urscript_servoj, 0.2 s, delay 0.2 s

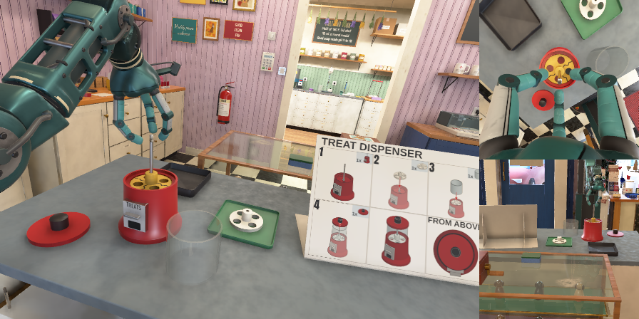R joints -8 38 94 7 -83 155, 646 66 242, 24 -14 -96, -85 -50 -14, 41, tips 0 -29 152, 25 14 152, -25 14 152. Torso joints 777. Base. Camera 184 -288 410, 90 28 -35, 34 -93 12
servoj([-0.1395, 0.6617, 1.6464, 0.1136, -1.4473, 2.7134])
rq_move(184)
set_thumb([0.000, -0.029, 0.152])
set_index([0.025, 0.014, 0.152])
set_middle([-0.025, 0.014, 0.152])
set_torso([0.777])
set_base([0.000, 0.000, 0.0000])

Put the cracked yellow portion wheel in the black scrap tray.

servoj([-0.1389, 0.5410, 1.5090, 0.1223, -1.1892, 2.6805])
rq_move(194)
set_thumb([0.000, -0.024, 0.152])
set_index([0.021, 0.012, 0.152])
set_middle([-0.021, 0.011, 0.152])
set_base([0.000, 0.000, -0.0002])
